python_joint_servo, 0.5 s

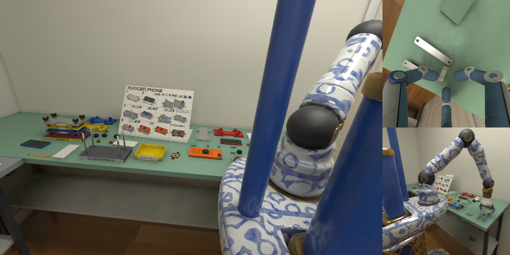R joints 46 44 7 112 -12 26 -36, 387 -272 20, 0 0 -100, 99 11 0, 32, tips 0 -24 132, 20 12 133, -21 12 132. Torso joints 589. Base. Camera -400 273 504, 92 6 -40, 9 -100 5
arm.servo_j([0.795, 0.760, 0.124, 1.953, -0.205, 0.445, -0.630])
arm.gripper.move(0.032)
arm.move_thumb(0.000, -0.024, 0.132)
arm.move_index(0.020, 0.012, 0.133)
arm.move_middle(-0.021, 0.012, 0.132)
torso.move(0.589)
base.move(0.000, 0.000, 0.000)

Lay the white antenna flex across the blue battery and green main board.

arm.servo_j([0.781, 0.772, 0.106, 1.955, -0.200, 0.422, -0.601])
arm.move_index(0.021, 0.012, 0.133)
